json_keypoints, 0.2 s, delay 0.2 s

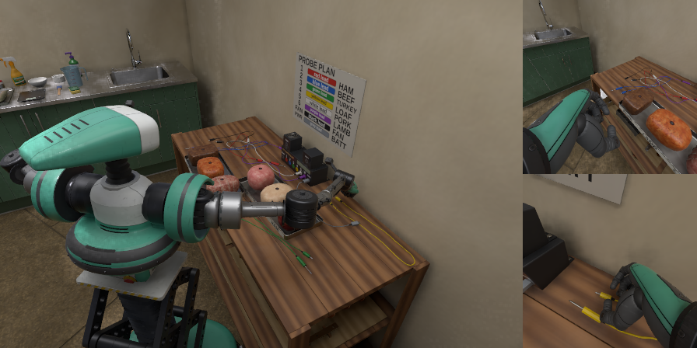R 548 -639 47, 25 32 -91, 71 -71 -5, 11, tips 17 29 107, 17 66 108, 6 43 74, -10 40 66, -22 40 59. L 538 210 243, 16 -56 -81, -94 -33 4, 11, tips 17 -28 106, 17 -66 108, 6 -44 74, -10 -40 66, -21 -39 60. Base. Camera -568 -534 905, 80 17 -57, 21 -98 0
{"right": {"points": [517.7, -676.7, 156.9, 537.3, -627.9, 47.9, 559.1, -649.8, 46.5], "thumb": [17.4, 28.5, 106.8], "index": [17.4, 65.7, 107.8], "middle": [6.2, 43.2, 74.0], "ring": [-10.2, 40.3, 65.9], "little": [-21.9, 39.5, 59.1]}, "left": {"points": [518.6, 278.1, 340.3, 523.5, 205.0, 244.0, 553.1, 215.5, 242.7], "thumb": [17.0, -28.4, 106.0], "index": [17.3, -66.2, 107.9], "middle": [6.5, -43.5, 74.3], "ring": [-9.7, -40.2, 65.7], "little": [-21.5, -38.8, 59.8]}, "base": [0.0, 0.0, 0.000]}

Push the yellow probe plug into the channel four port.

{"right": {"points": [516.8, -676.8, 141.5, 536.6, -628.3, 32.5, 558.3, -650.0, 31.1], "thumb": [17.3, 28.7, 106.8], "index": [17.3, 65.4, 107.8], "middle": [6.2, 43.3, 74.2], "ring": [-10.2, 40.4, 65.6], "little": [-21.4, 39.7, 58.6]}, "left": {"points": [518.4, 278.2, 340.5, 523.3, 205.2, 244.1, 552.9, 215.6, 242.8], "thumb": [16.5, -28.1, 105.9], "index": [17.2, -65.6, 107.8], "middle": [5.7, -43.4, 73.9], "ring": [-9.7, -40.2, 65.5], "little": [-21.1, -39.3, 59.4]}, "base": [-0.2, -0.2, 0.000]}
